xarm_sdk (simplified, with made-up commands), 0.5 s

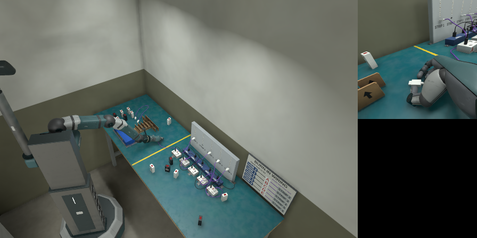R 355 -683 -1, 69 -32 -64, -42 -91 0, 15, tips 17 25 107, 18 66 107, 6 44 65. Base. Camera -1291 -543 1617, 75 -15 -65, -18 -98 1
arm.set_servo_cartesian([354.8, -682.9, -0.7, 179.7, -50.0, -24.7])
arm.set_gripper_position(130)
arm.move_thumb(17.5, 25.3, 106.7)
arm.move_index(18.2, 65.8, 107.2)
arm.move_middle(6.3, 44.2, 64.7)
base.move(0.0, 0.0, 0.0)

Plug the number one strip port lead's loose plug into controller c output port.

arm.set_servo_cartesian([349.8, -686.9, 6.5, 179.8, -50.0, -25.2])
arm.set_gripper_position(168)
arm.move_thumb(17.1, 23.6, 106.5)
arm.move_index(16.8, 70.4, 107.2)
arm.move_middle(6.3, 43.5, 74.1)
